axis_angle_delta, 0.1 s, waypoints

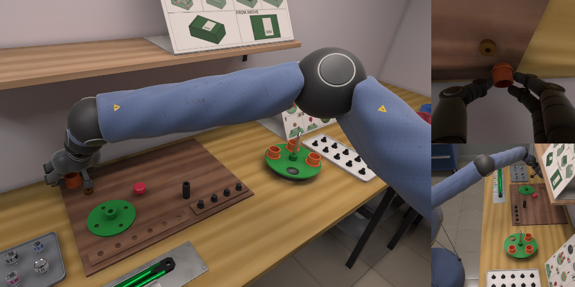R 971 380 49, 60 22 -77, -17 97 15, 33, tips 0 -30 177, 15 29 178, -15 21 178. Base. Camera 262 327 574, 71 -43 -55, -48 -87 6

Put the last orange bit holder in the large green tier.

position: 0.0 0.0 0.0; rotation: -0.82 0.27 -0.51 0.1; gripper: 2.9; thumb: 0.0 0.3 -0.1; index: 0.0 -0.2 -0.1; middle: 0.0 -0.2 -0.1
base: 0.0 0.0 0.0
